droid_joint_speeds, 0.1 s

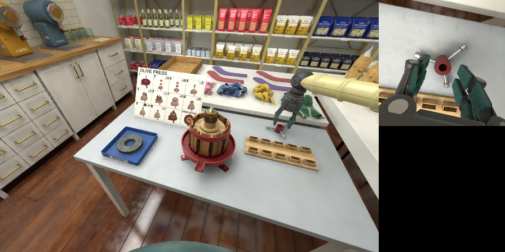R joints 108 45 63 80 -74 -79 -135, 870 -355 831, -2 0 -100, -25 -97 0, 55. Torso joints 494. Head 11 40. Camera 135 14 1352, 75 14 -64, 19 -98 0

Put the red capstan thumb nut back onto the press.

[0.00, 0.01, -0.01, 0.00, 0.00, 0.01, -0.01, 0.51, -0.001, 0.00, 0.00]
